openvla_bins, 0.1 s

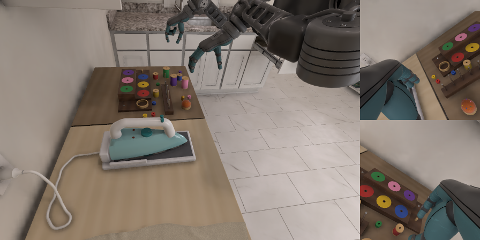R -37 -417 935, -15 74 66, -98 -6 -17, 20, tips 15 22 125, 15 71 125, 6 43 74, -10 40 66. L 100 -207 694, -6 73 68, 98 -6 16, 96, tips 15 12 123, 21 -106 124, 4 -106 125, -13 -107 122. Base. Camera 567, 6 -73 -68

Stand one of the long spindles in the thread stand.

128 128 128 128 128 128 51 128 128 128 128 128 128 128 128 128 128 128 128 128 128 128 128 128 128 255 128 128 128 128 128 128 128 128 128 128 128 128 128 128 131
